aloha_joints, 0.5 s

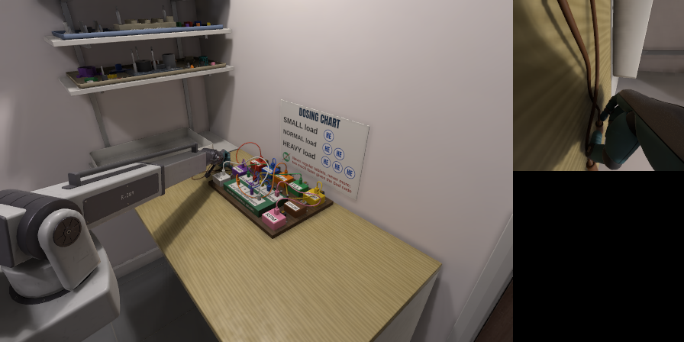R joints -28 74 274 2 -15 -66, 855 413 2, 74 -21 -65, 27 96 0, 5, tips 17 31 103, 18 66 104, 6 36 86, -9 31 78, -18 32 70. Torso joints 702. Base. Camera 69 -609 693, 60 63 -49, 72 -70 -3
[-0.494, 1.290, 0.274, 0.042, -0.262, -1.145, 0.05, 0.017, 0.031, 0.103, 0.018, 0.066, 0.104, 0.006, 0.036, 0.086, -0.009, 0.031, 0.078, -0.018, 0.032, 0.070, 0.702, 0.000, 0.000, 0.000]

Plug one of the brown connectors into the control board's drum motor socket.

[-0.492, 1.289, 0.276, 0.049, -0.260, -1.154, 0.00, 0.018, 0.041, 0.100, 0.020, 0.051, 0.099, 0.006, 0.035, 0.083, -0.009, 0.031, 0.074, -0.017, 0.032, 0.067, 0.702, 0.000, 0.000, 0.000]
